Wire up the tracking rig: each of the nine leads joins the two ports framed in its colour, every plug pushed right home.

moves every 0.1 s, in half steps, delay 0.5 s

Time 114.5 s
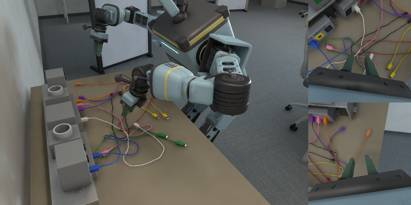C532 R421628580479595479431500572032e466590660 L475644459464590524558501582032e553585397

L523518633500552500500
L522518630502552501500e398514587
L523518628502552501500e406514597
L523518628502552501500e414518607
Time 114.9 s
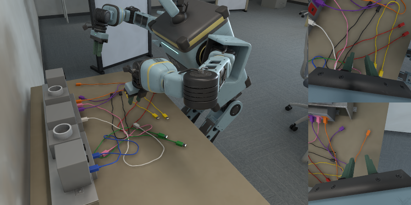C532 R421628580479595479431500572032e466591660 L479648488477590536585501552032e532585404

L522516623502550501500e426522614
L520516612501546498500e441526609
L516516591500536500500
L513520570502528501500
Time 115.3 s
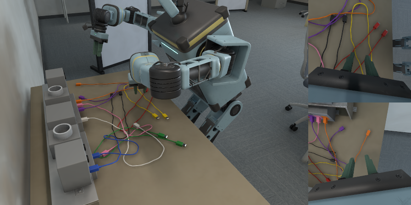C532 R421628580479595479431500572032e466591660 L484652517493590542599500515032e508587421

L507522542502518501500
L503522521500508500500
L501514506500502500500
hold
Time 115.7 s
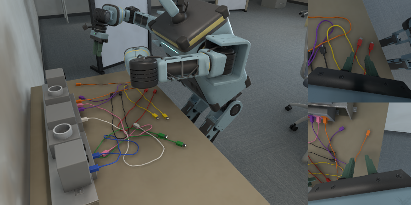C532 R421628580478595479431500572032e466590660 L489656543510590542598500478032e492592445

hold
L500500500
hold
hold
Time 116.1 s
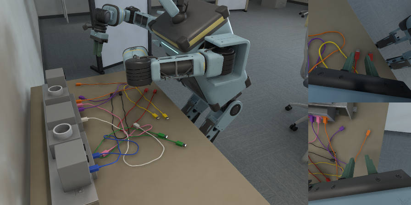C532 R421628580479595479431500572032e466591660 L491660554516590540593500464032e488597457

L496516500500496500500
L491534499500492500500
L493540500
L496538500500496500500
L498530499e501514503
